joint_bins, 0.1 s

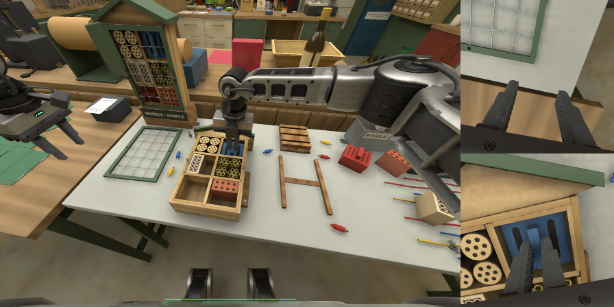R joints 90 12 -99 78 -88 81 75, 479 -9 72, 0 1 -100, -16 -99 -1, 11. L joints 117 79 -115 102 -85 91 -77, 397 422 151, 0 0 -100, -99 15 0, 45. Torso joints 393. Base. Head 0 49. Camera 118 0 443, 66 0 -75, 0 -100 0

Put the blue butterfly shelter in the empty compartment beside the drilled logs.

128 128 128 127 128 128 128 56 128 128 128 128 128 128 128 104 128 128 128 128 128 128
